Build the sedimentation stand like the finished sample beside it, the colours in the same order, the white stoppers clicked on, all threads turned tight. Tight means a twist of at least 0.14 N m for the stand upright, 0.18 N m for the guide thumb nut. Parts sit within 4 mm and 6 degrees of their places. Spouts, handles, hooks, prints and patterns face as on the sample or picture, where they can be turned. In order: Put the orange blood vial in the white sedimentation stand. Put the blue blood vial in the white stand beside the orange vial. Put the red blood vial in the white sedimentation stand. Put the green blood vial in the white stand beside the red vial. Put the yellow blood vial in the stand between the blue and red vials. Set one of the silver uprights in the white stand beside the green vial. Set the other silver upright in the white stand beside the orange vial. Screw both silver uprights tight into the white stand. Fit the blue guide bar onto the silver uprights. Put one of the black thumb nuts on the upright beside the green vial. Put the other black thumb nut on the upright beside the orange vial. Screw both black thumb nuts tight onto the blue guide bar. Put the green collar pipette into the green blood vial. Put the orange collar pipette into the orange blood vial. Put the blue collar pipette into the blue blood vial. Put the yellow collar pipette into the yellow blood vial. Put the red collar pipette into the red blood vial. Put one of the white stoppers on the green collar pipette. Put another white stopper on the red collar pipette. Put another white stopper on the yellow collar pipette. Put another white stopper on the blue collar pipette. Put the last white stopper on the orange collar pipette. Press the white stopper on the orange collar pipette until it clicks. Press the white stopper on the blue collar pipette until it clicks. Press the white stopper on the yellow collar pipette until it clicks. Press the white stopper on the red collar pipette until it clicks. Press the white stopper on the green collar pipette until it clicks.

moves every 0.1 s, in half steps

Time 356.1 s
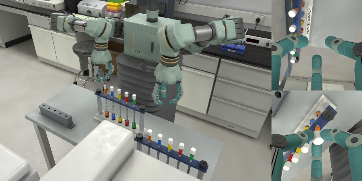C535 R461642482492599494537509592012t500487645i513508646m489506645e409590529 L527623415500600500488500599032t500524647i521488647m479488647e586571454

R536528510498498501500
hold
hold
hold
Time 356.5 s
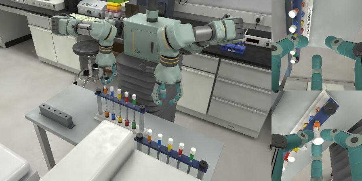C535 R464645483492599493536509593012t500486645i513508646m489506645e411592526 L527623415500600500488500599032t500524647i521488647m479488647e586571454

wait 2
Rt500503498
Ri484496492
R497498503
Rt500503499
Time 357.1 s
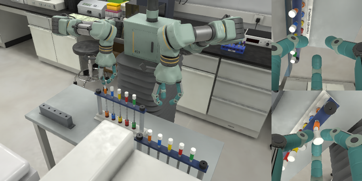C535 R464645483492599493536509593012t500486645i513508645m489506645e411592526 L527623415500600500488500599032t500524647i521488647m479488647e586571454

hold
R499498502
hold
hold
R501502502505500494500
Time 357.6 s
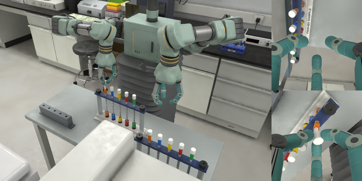C535 R464646483492599493536509593012t500486645i513508645m489506645e411593526 L527623415500600500488500599032t500524647i521488647m479488647e586571454

R502508499509500489500
R502510499
R500510500
R501508502
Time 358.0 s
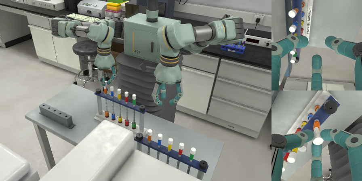C535 R464647482497600497537504593012t500486645i513508645m489506645e410595526 L527623415500600500488500599032t500524647i521488647m479488647e586571454

R499506502
R498504501
R495502497501500498500
R494500495512500490500
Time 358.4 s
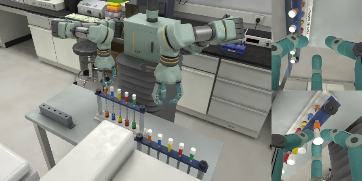C535 R464648482497600498537503593012t500486645i513508645m489506645e410596526 L527623415500600500488500599032t500524647i521488647m479488647e586571454

R494502493526500482500
R494502495537500477500
R497504497539500476500
R498502499528500481500
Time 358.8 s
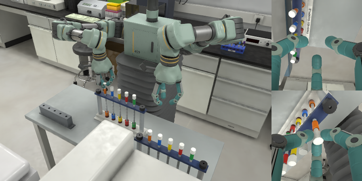C535 R464649481507599514536485592012t500486645i513508645m489506645e411598524 L527623415500600500488500599032t500524647i521488647m479488647e586571454

hold
hold
R501496504
hold
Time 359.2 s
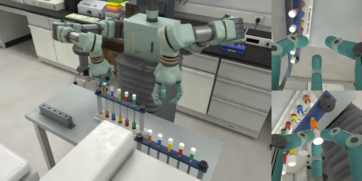C535 R464649481512597520535477591012t500486645i513508645m489506645e412598523 L527623415500600500488500599032t500524647i521488647m479488647e587571454

hold
hold
R499502504
R499508504
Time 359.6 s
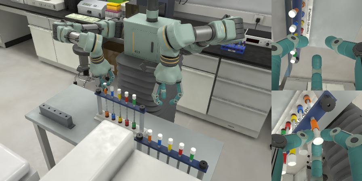C535 R464649481512597520535477591012t500486645i513508645m489506645e412598523 L527623415500600500488500599032t500524647i521488647m479488647e587571454

R499510504t501502499
R499508504
R499504504
hold
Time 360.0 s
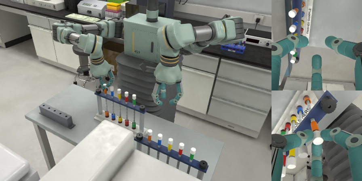C535 R464651481512597520535477591013t500486645i513508645m489506645e412600523 L527623415500600500488500599032t500524647i521488647m479488647e587571454

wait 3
Ri488497494m510498495
Rt500501500i496499499m504500499
Rt500499500i501500500m499500500
Rt500498500i502501500m499501500
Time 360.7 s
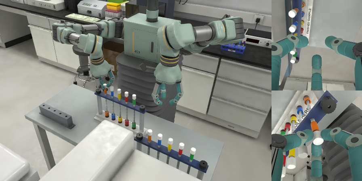C535 R464651481512597520535477591014t500486646i514508646m487507646e412600523 L527623415500600500488500599032t500524647i521488647m479488647e587571454

Rt500496500i503502500m498502500
Rm498502500
hold
Rt500498500m497502500
R501496504t500498500i501501500m497502500
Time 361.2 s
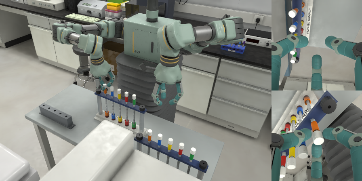C535 R464651481512597520535477591021t500482646i517510646m485508646e412600523 L527623415500600500488500599032t500524647i521488647m479488647e587571454

R499484504t500497501m497502501
R499472504i501501501
R501460504490500507500
R502458506477500513500
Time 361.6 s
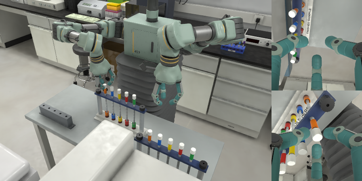C535 R464648481511597520535478591026t500479646i518511647m482510647e412598523 L527623415500600500488500599032t500524647i521488647m479488647e587571454

R502466508468500518500
R501476512464500519500
R501486510473500514500
hold
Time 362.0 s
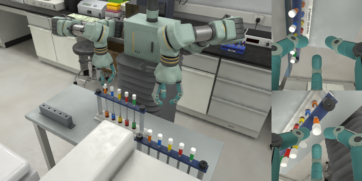C535 R464644482502600503537497593027t500479647i518511647m482510647e410593526 L527623415500600500488500599032t500524647i521488647m479488647e587571454

hold
hold
hold
hold
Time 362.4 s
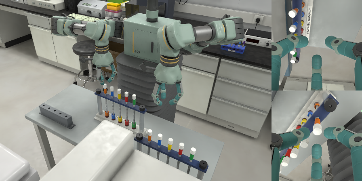C535 R464644482500600500537500593027t500479647i518511647m482510647e410593527 L527623415500600500488500599032t500524647i521488647m479488647e586571454

hold
hold
R499498504
R499500504
hold
hold
R499498504
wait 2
Rt500505500i495497500m504497500
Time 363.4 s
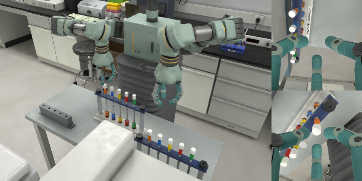C535 R464644482500600500537500593027t500479647i518511647m482510647e410593527 L527623415500600500488500599032t500524647i521488647m479488647e587571454

hold
Rt500505500i495497500m505497500
Rt500505500i495497500m505498500
Rt500505500i495497500m505498500
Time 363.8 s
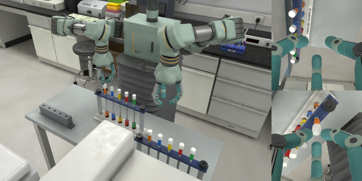C535 R464644482500600500537500593015t500485647i513508647m487507647e410593527 L527623415500600500488500599032t500524647i521488647m479488647e587571454

Rt500505500i495497500m505497500
Rt500505500i495496500m505497500
Rt500505500i495496499m505497499
Rt500505500i495497499m505497499
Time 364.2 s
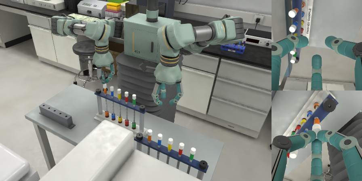C535 R464644482500600500537500593002t500491647i508504647m492505647e410593527 L527623415500600500488500599032t500524647i521488647m479488647e587571454

Rt500505500m504497500
R499504502t500503498i495497497m504498498
R499516502t500505498i493496497m506496497
R497534505t500505497i492495496m507496496
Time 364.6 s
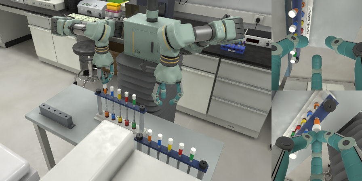C535 R464645482500600500537500593000t500492647i506504647m493504647e410594527 L527623415500600500488500599032t500524647i521488647m479488647e586571454

R498550507t500505498
R498548509
R500544508501500502500t500507496i491495495m509496495
Rm509495495
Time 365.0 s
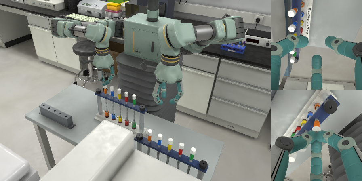C535 R464647482500600498537502593000t500492647i506503647m493503647e409596527 L527622416499600500488500599032t500524647i521488647m479488647e586571454

R495544504
R495526504t500508497
R494492502
R514476490
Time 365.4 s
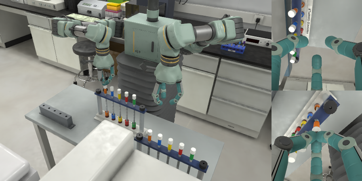C535 R464647482500600499537501593000t500492647i506503646m494503646e409595527 L527623416500600500488500599032t500524647i521488647m479488647e586572453

R551476468 L499496502
R568484461i490494495m509495495e558496443
R559502472500500500500t500508496i489494494m511494494
R532526489t500509496i488493493
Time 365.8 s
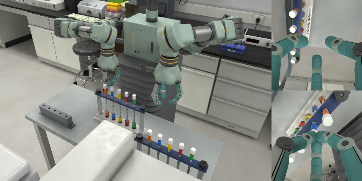C535 R471645477500600500537500593000t500493647i506503647m494503647e417594520 L527623415500600500487500599032t500524647i521488647m479488647e587571454

R509546502t500510495i487492492m513493493
R500548506t500511494i486492491m514493491
R496546507i485491491m515492491
Rt500512493i484491490m516492490
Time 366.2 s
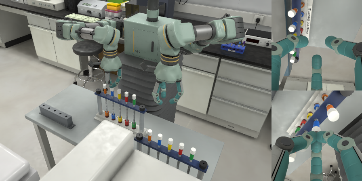C535 R473647477500600498537502593000t500493646i505503646m494503646e417596519 L527622416500600500488500599032t500524647i521488647m479488647e586571454

Rt500513493i483491489m516491489
R496526501t500514493i482490489m517491489
R496492499m518491489
R513476488i482490489
